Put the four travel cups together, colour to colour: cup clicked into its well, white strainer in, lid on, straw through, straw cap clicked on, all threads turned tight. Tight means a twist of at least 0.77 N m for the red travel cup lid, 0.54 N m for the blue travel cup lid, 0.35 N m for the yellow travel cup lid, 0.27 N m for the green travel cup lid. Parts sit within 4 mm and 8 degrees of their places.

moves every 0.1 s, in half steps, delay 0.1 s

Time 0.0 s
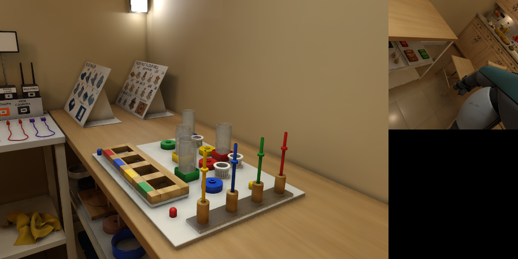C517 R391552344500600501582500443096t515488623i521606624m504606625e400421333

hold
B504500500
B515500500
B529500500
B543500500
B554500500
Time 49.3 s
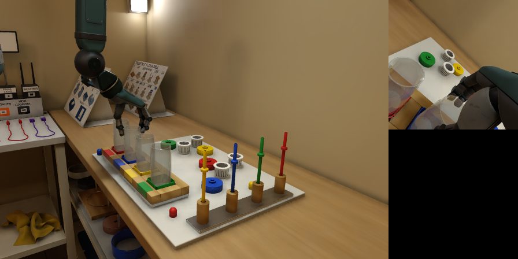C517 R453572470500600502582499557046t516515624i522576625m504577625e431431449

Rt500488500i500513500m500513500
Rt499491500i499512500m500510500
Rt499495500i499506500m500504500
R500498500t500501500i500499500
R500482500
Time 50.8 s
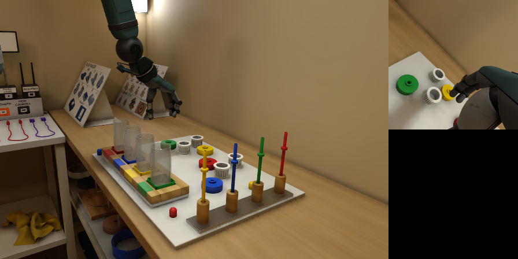C517 R478564493499600500580500561064t516507624i521586625m504586625e430432451

R565540562499496498500
R550562548
R534576533
R516570516
R504548505
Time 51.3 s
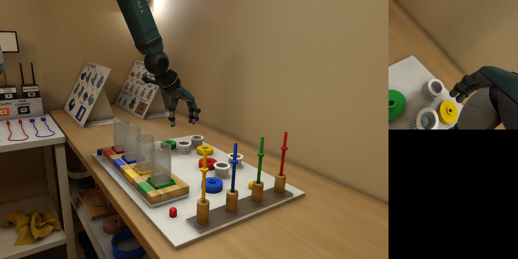C517 R491578506499600500578501562064t516507624i521586625m504586625e437451458

R498524501
R499508498
R499502498
hold
R500502500
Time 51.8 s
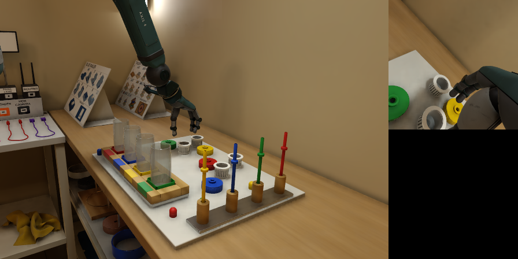C517 R491583506500600500578500562064t516507624i521586625m504586625e438453458

R500512500
R500524500
R500536500
R500544500
R498538501
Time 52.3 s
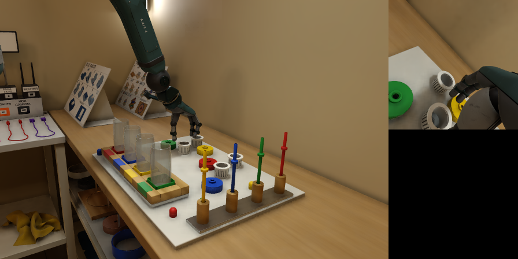C517 R491590507500600500578500562064t516507624i521586625m504586625e439460459

R498526501
R500512500
hold
R500500500
hold
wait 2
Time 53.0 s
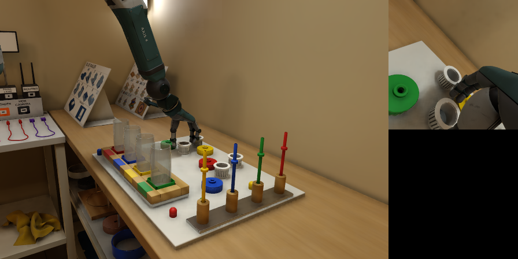C517 R491593507500600500578500562064t516507624i521586625m504586625e439463460

Rt500505500i500495500m500495500
hold
Rt500505500i500495500m500495500
Rt499504500i500495500m500495500
Rt499504500i500495500m500495500
Rt500504500i500495500m500495500
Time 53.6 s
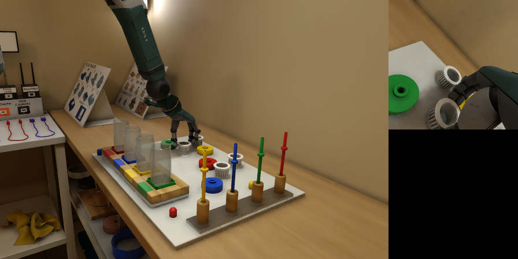C517 R491593507500600500578500562049t515514624i521578625m504579625e439463460

Rt500504500i500495500m500495500
Rt500499500i500499500m500495500
Rt500503500i500499500m500499500
Rt500505499i500498499
R500490500t500507499i500497499
R500474500m500498499
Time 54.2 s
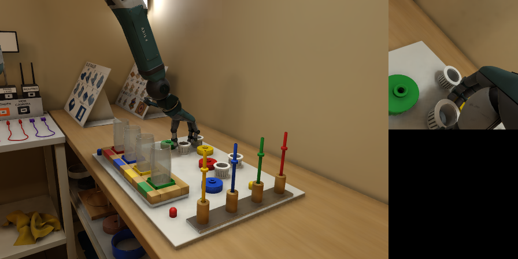C517 R491593507500600500578500562046t515515624i521576625m504576626e439462460

R496450495498500501500t500504500i500497500
R484428484
R469420470497500503500
R452428453496502506500
R442438441494502508500
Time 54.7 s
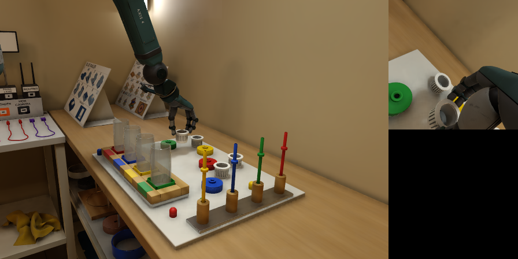C517 R487578502499600499578502562046t515515624i521575625m504576625e435444456

R437444439493502511500
R437446439493502511500
R436446437492502509500
R435446438492502509500
R435444438493504511500
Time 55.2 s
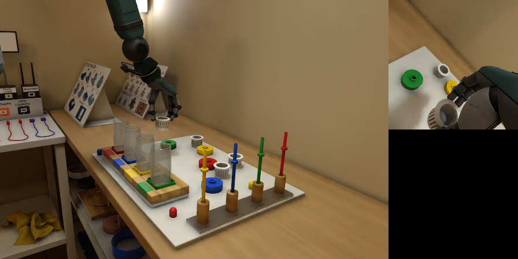C517 R471563486492599494579510561046t515515624i521575625m504576625e426425447

R435446440493504511500
R436452441492502509500
R448472452494502508500
R470502472
R487518487
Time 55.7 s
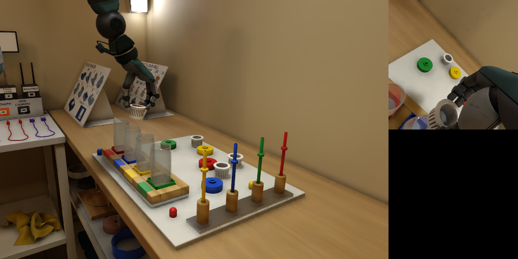C517 R456552472485598489580518558046t515515624i521575625m504576625e418413439

R497514497499500503500
hold
hold
hold
R503510501
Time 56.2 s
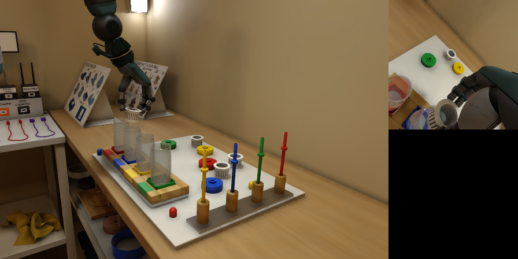C517 R454555471484598489579520557046t515515624i521575625m504576625e419414440

R500520500501502502500t501505500
R498526501
R498524501
R503514501
R505508503
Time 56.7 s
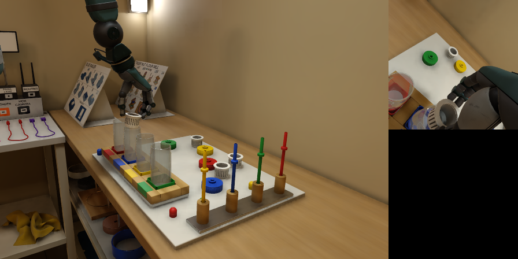C517 R454560471483598489580521557046t515515625i521575625m504576625e422418443

R505508503
R500514500501500497500
R494518496509500489500
R489518491516500478500
R489518491514500480500
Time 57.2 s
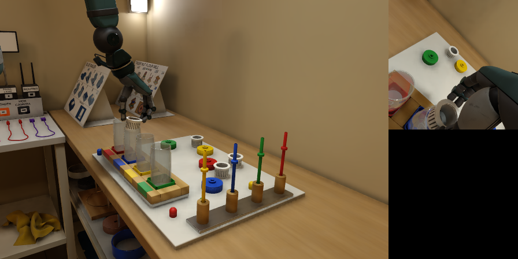C517 R454563471488599493581514557046t515515625i521575625m504575625e425421444

R492520494510500486500
R495522497506500492500
R497520497504500492500
R497512497503500495500
hold
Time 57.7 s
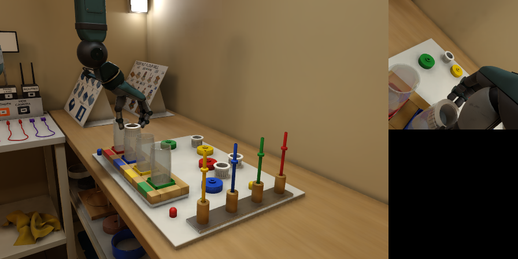C517 R453568470499600500581501558046t515515625i521575625m504576625e429427447

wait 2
Rt500502500i500499500m500499500
Rt500499500i500499500m500499500
Rt500498500i500502500m500502500
Rt500496500i500504500m500504500
Rt500491500i500511500m500511500
Rt500494500m500509500
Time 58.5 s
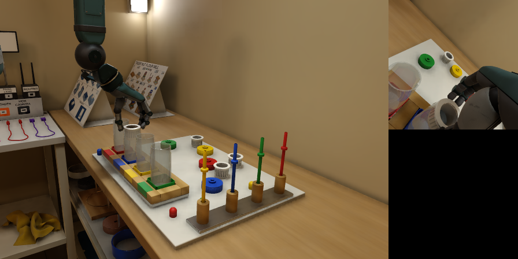C517 R453568470499600500581500558055t515511625i521581626m504581625e429427447

Ri500506500
Ri500501500
R501488502m501500500
R503468501
R520458502500502500500
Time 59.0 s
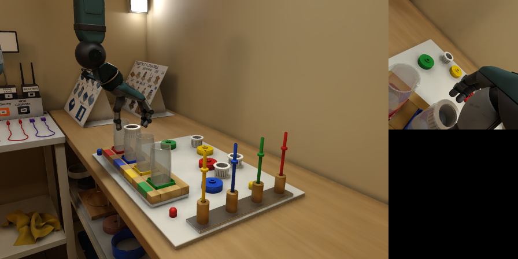C517 R453565470499600501581500558065t515507625i522586626m504586625e427425446

R554464503500508500500
R584488505500512500500t500501500
R602516503500512500500
R609536497499514498500
R609542491499514498500
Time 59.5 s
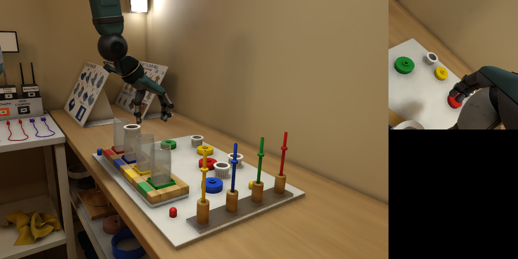C517 R474565472499600500586501550064t515507625i522586626m504586625e432427442

R609542484499514498500
R609540480499514498500
R608540476499514498500
R607540472499512498500
R605540467499512498500
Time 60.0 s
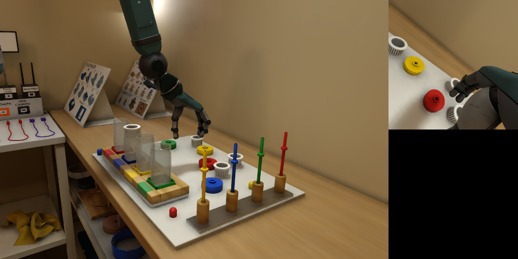C517 R502575467499600500592501539064t515508625i522586626m504586625e444442438

R602538464499512498500
R588532466499512498500
R564524472499508498500
R538514481499504498500
hold
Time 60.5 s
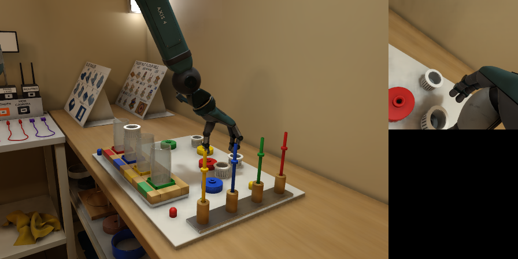C517 R521583461499600500595501532064t515508625i522586626m504586625e452455433

R503500497
hold
hold
R500512500
R500524500
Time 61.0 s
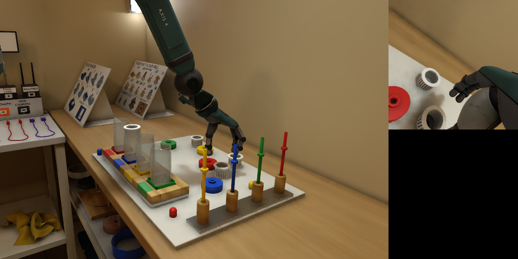C517 R522583460500600500595500532064t515508625i522586626m504586625e452456433

R500538500
R501544502
R500540500
R500526500
R500512500
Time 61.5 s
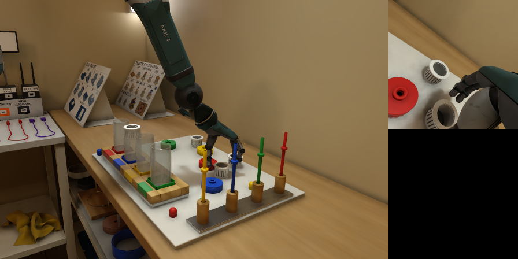C517 R522593460500600500595500532064t515508625i522586626m504586625e454464434

hold
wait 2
Rt500504500i500495500m500495500
hold
Ri500495500m500495500
Rt500503500i500495500m500495500
